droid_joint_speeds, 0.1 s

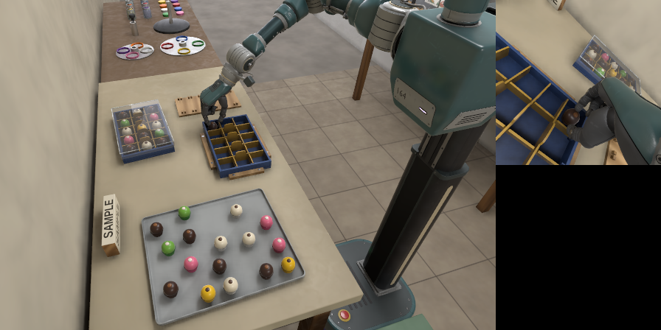R joints 97 85 -125 103 -111 25 -158, 486 -399 900, 2 1 -100, 99 15 2, 15, tips 15 26 124, 15 68 126, 7 43 75, -10 40 66, -22 39 60. Torso joints 752. Base. Camera 653 523 1559, -22 -70 -68, -96 29 0

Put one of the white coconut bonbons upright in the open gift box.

[0.04, -0.01, 0.04, 0.00, 0.07, 0.07, -0.05, 0.85, 0.000, 0.000, 0.000, 0.000, 0.000, 0.000, 0.000, 0.000, 0.000, 0.000, 0.000, 0.000, 0.000, 0.000, 0.000, 0.000, 0.000, 0.000, 0.00]
